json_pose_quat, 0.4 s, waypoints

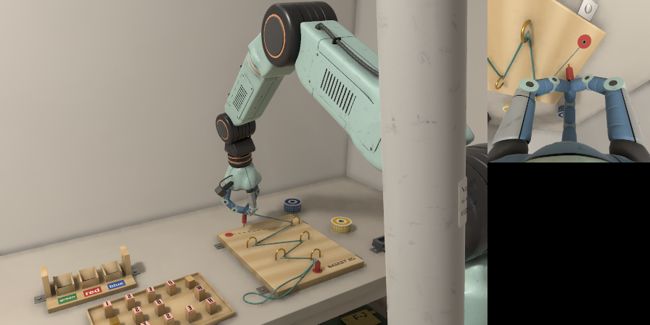R 568 -227 71, 5 -17 -98, 94 -33 10, 0, tips 0 -5 134, 9 5 132, -4 5 134. Base. Camera -174 483 548, 69 -65 -31, -69 -72 -2
{"arm": {"position": [0.568, -0.227, 0.071], "rotation": [0.084, 0.814, 0.573, -0.032], "gripper": 0.000, "thumb": [0.000, -0.005, 0.134], "index": [0.009, 0.005, 0.132], "middle": [-0.004, 0.005, 0.134]}, "base": [0.000, 0.000, 0.000]}

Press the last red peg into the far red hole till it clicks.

{"arm": {"position": [0.590, -0.189, 0.070], "rotation": [0.142, 0.776, 0.612, -0.054], "thumb": [0.000, 0.000, 0.130], "index": [0.004, 0.002, 0.128], "middle": [0.004, -0.002, 0.127]}}
